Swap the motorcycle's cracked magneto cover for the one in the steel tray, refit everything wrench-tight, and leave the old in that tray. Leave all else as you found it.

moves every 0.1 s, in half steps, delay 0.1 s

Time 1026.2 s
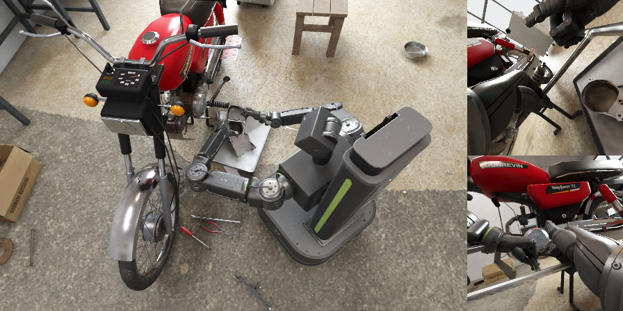C562 R483820473408517465461443573000t545584565i520539547m504538545r485527544l474536545e604811468 L462827474475591533484530406000t509455600i517472598m505461552r492464547l482465543e445776369

R499508489453492514500
hold
L498468499
R499506489470494511500
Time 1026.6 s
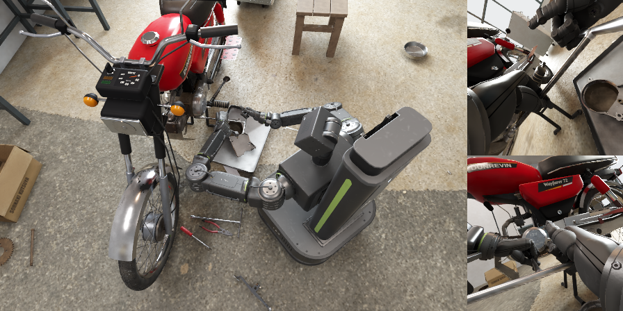C562 R483820473408512463462451578000t545584565i520539547m504538545r485527544l474536545e604811468 L462827474475591533484530406000t509455600i517472598m505460552r492464547l482465543e445776369

hold
hold
hold
R499502489486494509500 L498472499i508528470
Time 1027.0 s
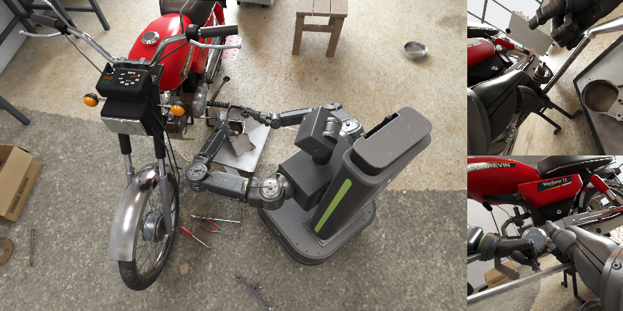C562 R483820474408512463462451579000t545584565i520539547m504538545r485527544l474536545e604811467 L462827474475591533484530406000t509455600i517472598m505460552r492464547l482465543e445776369

R498496490500494506500 L500476500
R499488492513492503500 L499480502
R499484492516492503500 L502484501
R499480489517492502500 L502490501
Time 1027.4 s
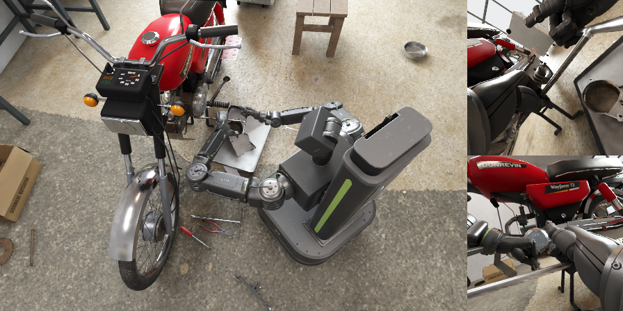C562 R483819474408519465461441571000t545584565i520539547m505538545r485528543l474536544e604810468 L462826475475591534484531406000t509455600i517472598m505461552r492464547l482465543e445776369

R498480487514494502500i500501497m499502496r504508493l501502499 L500494500
R499482489503494503500t502499501i499499506m499498507r504504501l501501505 Li507527472
Rt505498501i499505526m498503528r505506520l501507522
R499492492492492503500t508497502i500522539m497525545r505521539l500520530
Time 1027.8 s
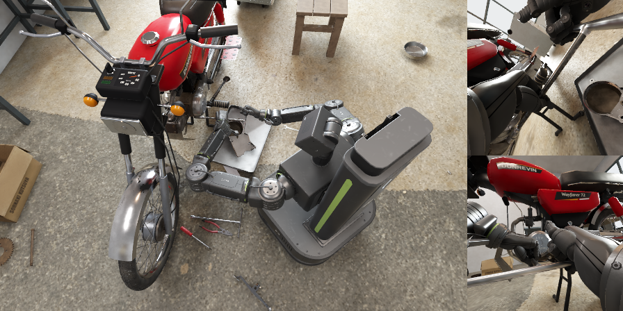C562 R483817473409525468460432562000t546584566i519538549m505537548r485528543l475535547e604808469 L462825475475591534484531406000t509454600i517472598m505461551r492464547l482465543e445776369

Ri500529533m499533540r504538543l498521525 Lt511466471i507528471
R495494496t504498501i499523516m500531522r500548528l497520513 L502502501
Ri501512505m500515506r498526510l498510504
Ri501505502m500506501r499507501l499503501 Li508528469
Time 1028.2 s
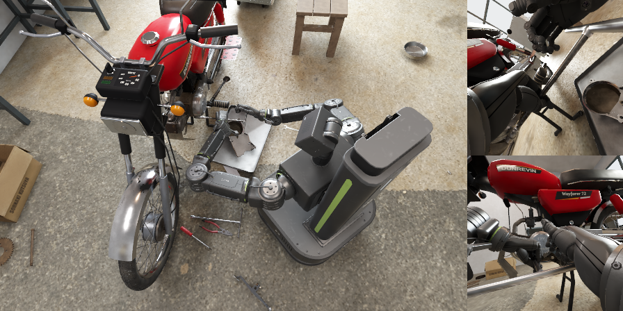C562 R483816472409523465459434562000t553581567i519563587m504567593r489566589l474557577e604807470 L462826475475591534484531406000t509454599i517472598m505461551r492464547l482465543e445776369

Ri501503501r500497499l500499499
Rr500496500
Rr500498500 Li508527471
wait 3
R500502500508502499500 Lt510467473i507527471
